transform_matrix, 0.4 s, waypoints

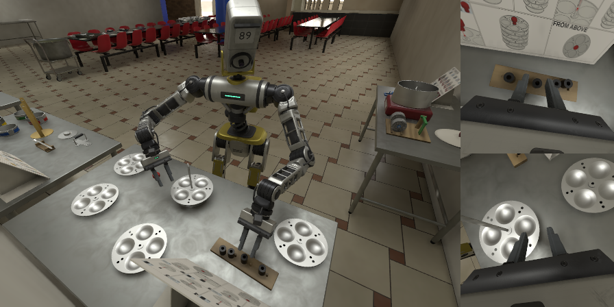R 488 -169 117, 29 49 -82, 87 -50 0, 39. L 644 233 78, 59 -14 -80, -23 -97 0, 34. Base. Camera 1003 310 740, -75 -28 -60, -34 94 -1
right matrix: 0.411 0.865 0.287 0.488 0.710 -0.502 0.495 -0.169 0.572 0.000 -0.820 0.117; gripper: 0.039
left matrix: 0.774 -0.234 0.589 0.644 -0.184 -0.972 -0.144 0.233 0.606 0.003 -0.795 0.078; gripper: 0.034
base: 0.000 0.000 0.000

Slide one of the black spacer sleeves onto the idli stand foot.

right matrix: 0.409 0.866 0.287 0.488 0.711 -0.500 0.495 -0.169 0.572 0.001 -0.820 0.117
left matrix: 0.775 -0.234 0.587 0.650 -0.188 -0.972 -0.139 0.226 0.603 -0.003 -0.797 0.057
